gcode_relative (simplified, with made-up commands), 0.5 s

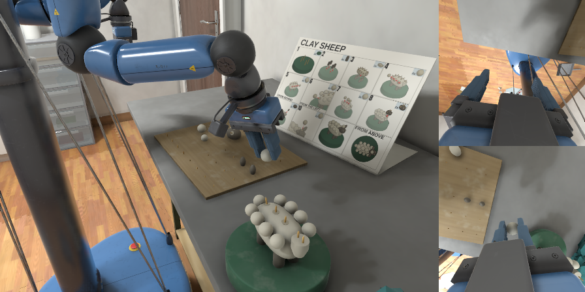R 366 -408 130, 36 5 -93, 50 -85 15, 26. L 177 216 201, -7 0 -100, 0 -100 0, 94. Base. Camera 59 -916 454, 32 82 -47, 92 -38 -4

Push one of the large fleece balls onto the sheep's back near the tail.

T1 G91 G1 X-57.3 Y-84.0 Z22.5 A-5.0 B-1.4 C9.0 S0.2
